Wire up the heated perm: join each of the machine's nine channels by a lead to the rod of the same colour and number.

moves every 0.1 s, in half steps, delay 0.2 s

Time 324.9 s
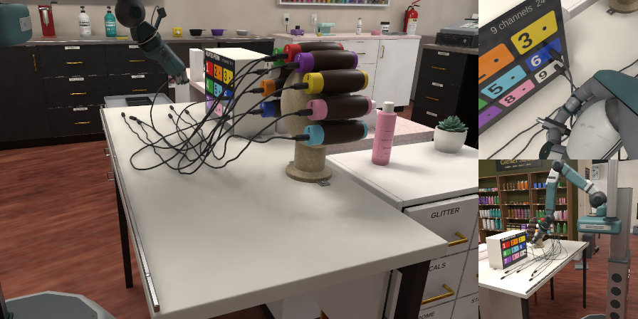C521 R460552544507566575566553447001t519534606i519555609m507546562e415419508

R555494457504534515500
R557496463504534515500t500510494i503486491
R564496477504532515500
R566500491504528515500t500512493i503485490
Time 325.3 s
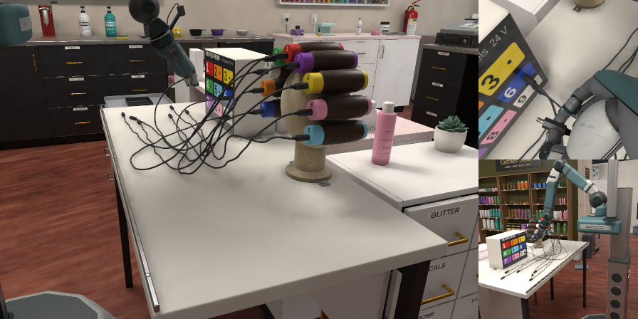C521 R471551536517565574545562435001t519534606i519555609m507546562e418418502

R563502507503522512500t501514491i504482487
R557506516502514510500t501517489i504480485
R543506516t502519488i505479484
R531506510499502502500t502521486i506477482
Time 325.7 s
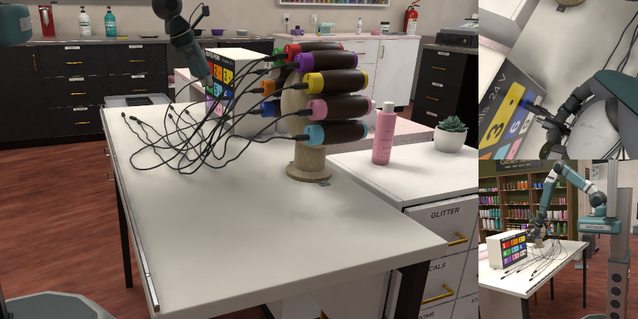C521 R484552538522565573530566431001t519534606i519555608m507546562e422422502

R516502503i505477482
R506500501t501517489i505481486m500500499
Rt500513492i503484489m500500498
Rt500509495i503487492m500500499
